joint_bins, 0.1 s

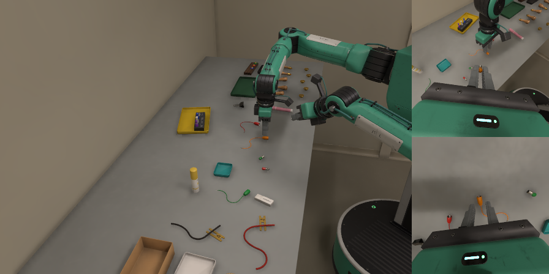R joints 112 79 -118 115 91 -83 81, 475 -447 47, -1 0 -100, 72 69 0, 26. L joints 88 7 -78 93 95 -50 158, 518 -246 216, -2 -79 -61, -97 17 -19, 9. Torso joints 537. Camera 1309 458 832, -43 -71 -55, -83 55 -7

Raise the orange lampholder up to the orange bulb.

125 128 127 128 126 131 128 60 128 128 128 128 128 128 128 1 128
